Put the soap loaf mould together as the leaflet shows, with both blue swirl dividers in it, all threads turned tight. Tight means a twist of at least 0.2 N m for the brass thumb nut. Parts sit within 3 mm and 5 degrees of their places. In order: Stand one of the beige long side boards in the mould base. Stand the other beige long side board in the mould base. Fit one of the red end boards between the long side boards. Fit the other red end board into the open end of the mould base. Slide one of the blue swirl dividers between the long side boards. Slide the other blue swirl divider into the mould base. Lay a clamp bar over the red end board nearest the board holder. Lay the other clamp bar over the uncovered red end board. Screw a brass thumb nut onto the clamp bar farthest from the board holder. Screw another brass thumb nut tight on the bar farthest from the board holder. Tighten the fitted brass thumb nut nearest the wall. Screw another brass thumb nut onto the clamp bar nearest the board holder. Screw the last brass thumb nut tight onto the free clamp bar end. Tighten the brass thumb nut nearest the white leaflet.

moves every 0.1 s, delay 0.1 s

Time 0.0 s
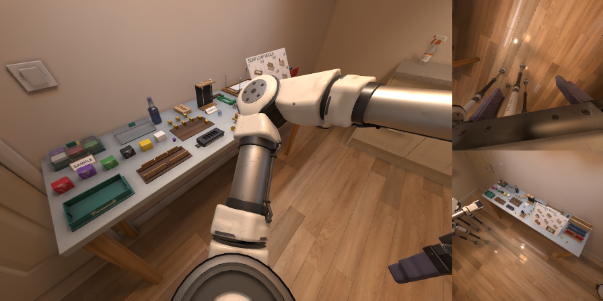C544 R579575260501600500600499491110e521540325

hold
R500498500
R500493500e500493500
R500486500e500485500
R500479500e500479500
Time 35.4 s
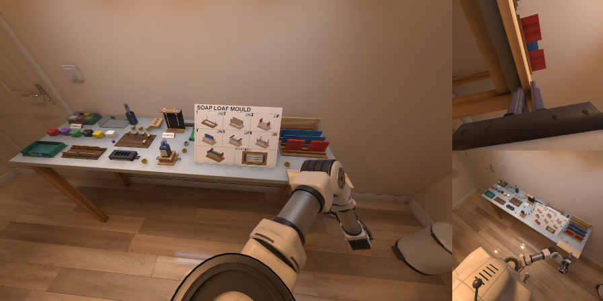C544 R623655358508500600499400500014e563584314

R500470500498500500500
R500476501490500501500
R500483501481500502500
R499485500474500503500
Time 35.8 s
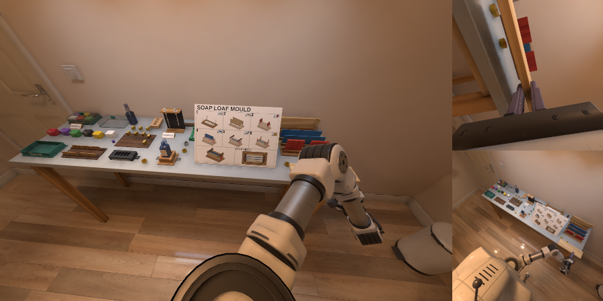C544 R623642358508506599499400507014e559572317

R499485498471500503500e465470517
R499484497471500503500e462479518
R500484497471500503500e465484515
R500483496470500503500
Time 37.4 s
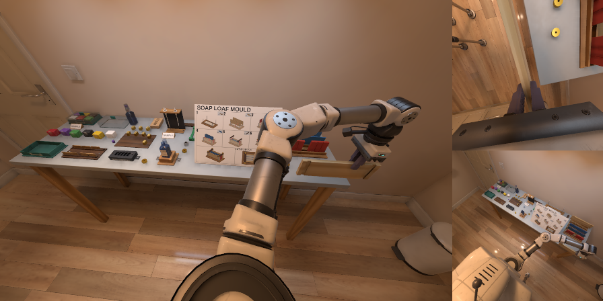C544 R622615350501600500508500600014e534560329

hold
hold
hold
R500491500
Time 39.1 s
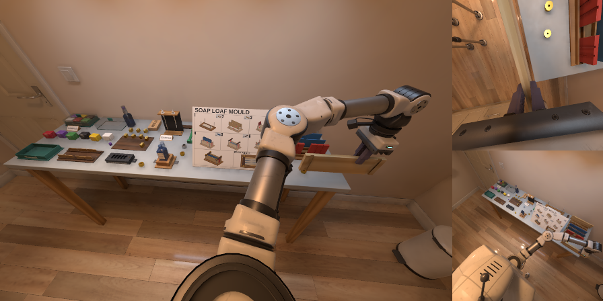C544 R622608351500600500508500600014e535557328

B558483500
B563481501
B565480501
B565481500
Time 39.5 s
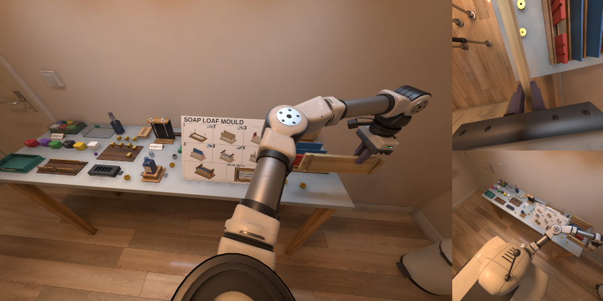C544 R622608351500600500508500600014e535557328

B563482500
B559483500
B553484500
B545486500
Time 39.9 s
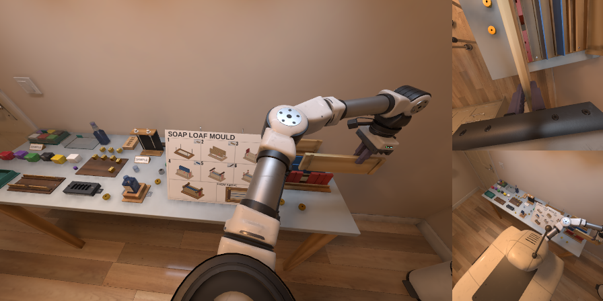C544 R622608351500600500508500600014e535557328

B536489500
B525493500
B513496500
hold
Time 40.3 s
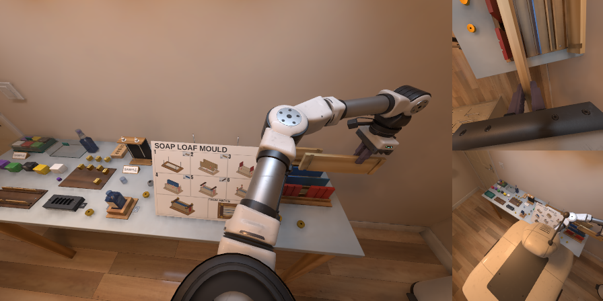C544 R622608350500600500508500600014e535557327

hold
hold
hold
hold
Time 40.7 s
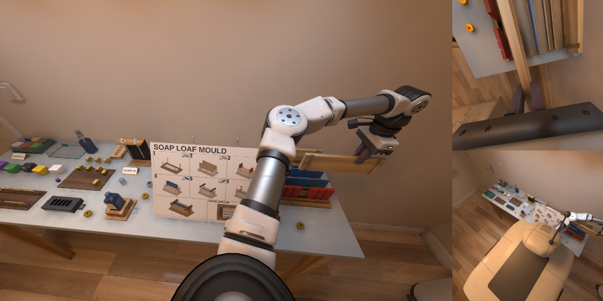C544 R622608351500600500508500600014e535557328

hold
hold
R488495505
R475492511
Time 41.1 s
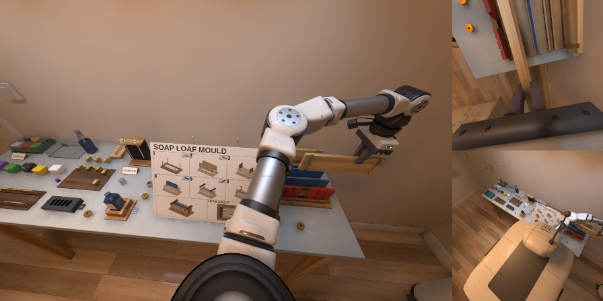C544 R622608351500600500508500600014e535557328

R460488518
R451487521
R446487524
R444488524
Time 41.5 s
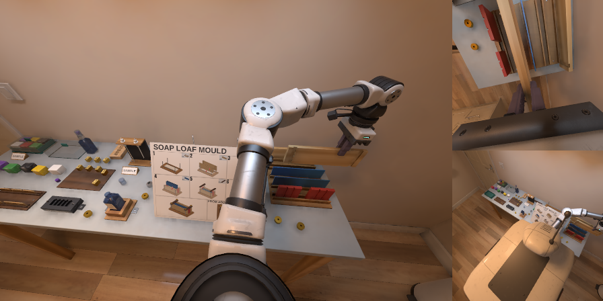C544 R605603358500600501508499600014e521554331

R443489525
R443491525
R443493525
R443496525
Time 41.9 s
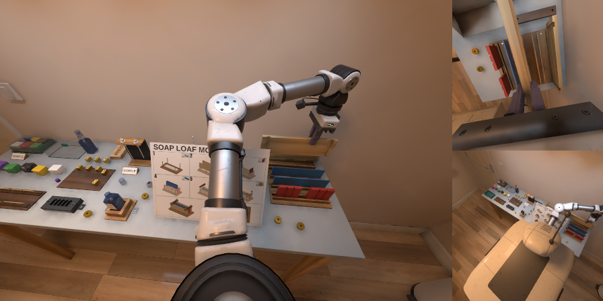C544 R581599369500600500509500600014e501551332

R443498525
R443499524
R443500524
R443501525
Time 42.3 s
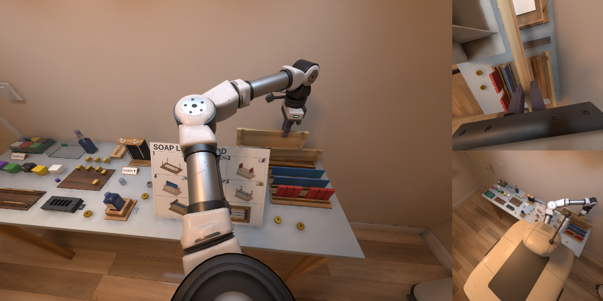C544 R557599379500600501509499600014e484552330

R443504525
R443507525
R444510524
R444512524500500501500
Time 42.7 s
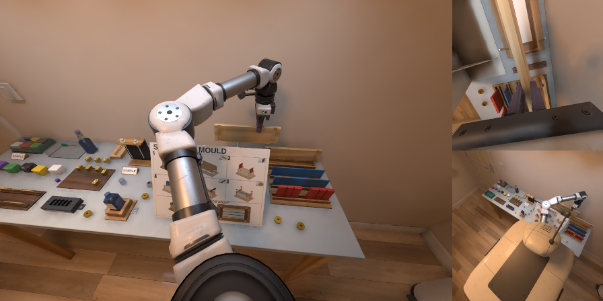C544 R533601389500600501509499600014e471554326

R445514524
R446517523
R450519521
R456522518
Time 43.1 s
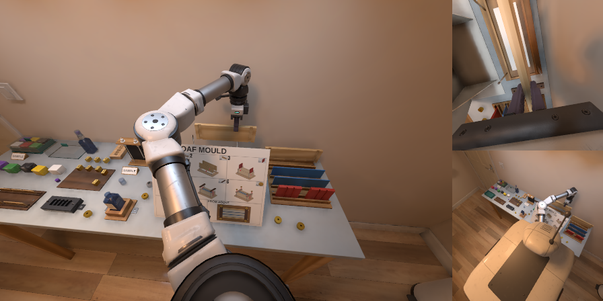C544 R510608399499600500509500600014e462558324

R470530513
R485537507500500501500
R495535502
R499527500
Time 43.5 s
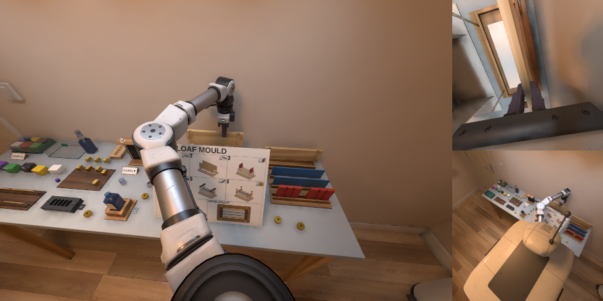C544 R499621404499600500509500600014e459565323

R500514499
hold
R500499500
hold
R500501500
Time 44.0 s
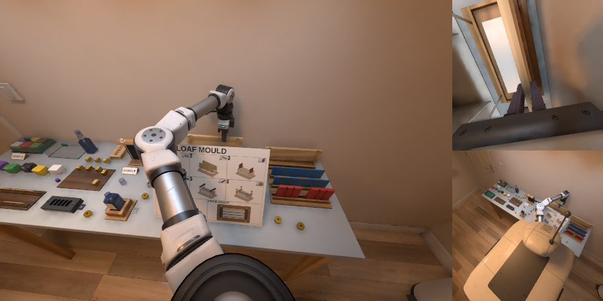C544 R499626404499600501509500600014e458569323

R500507500
R500514500
R500515500500499501500
R500512500
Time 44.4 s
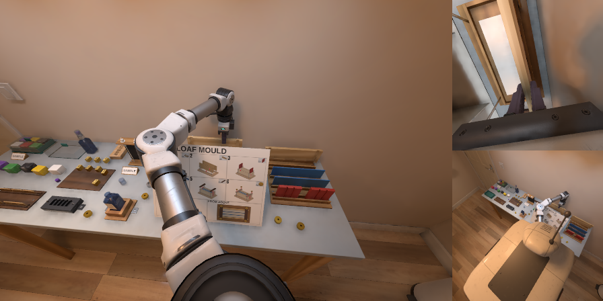C544 R499629404499600500509500600014e458570324

R500509500
R499507500
R499507500
R500507500
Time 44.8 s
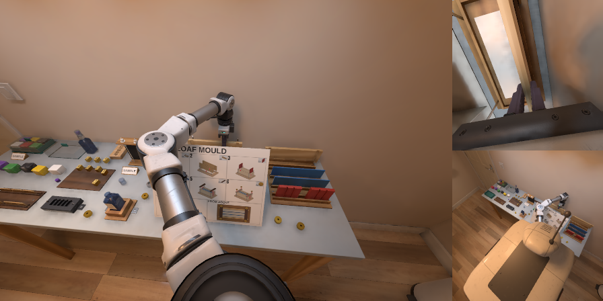C544 R499634404499600500508500600014e458572324

R500505500
hold
hold
R499500497
R499499494
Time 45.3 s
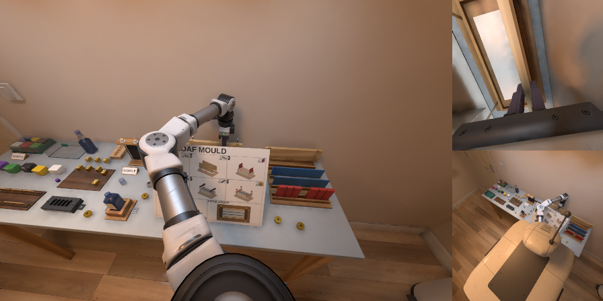C544 R499636404497600501508500600014e458573324

R498499491500500499500
R498499489
R498500487
R498500488
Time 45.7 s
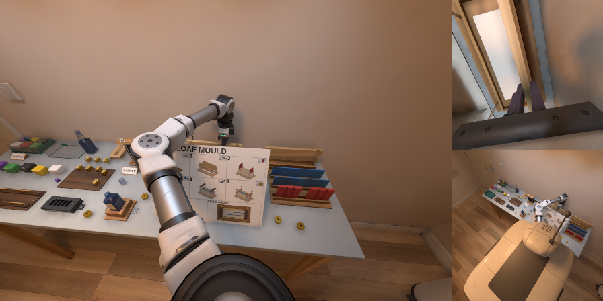C544 R499635402498600504509497600014e454572322

R499500489
hold
R500500496
R500500499
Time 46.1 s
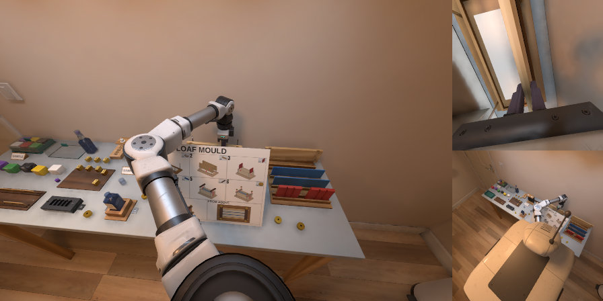C544 R499635399499600504509496600014e452572320

R500500500
hold
hold
hold
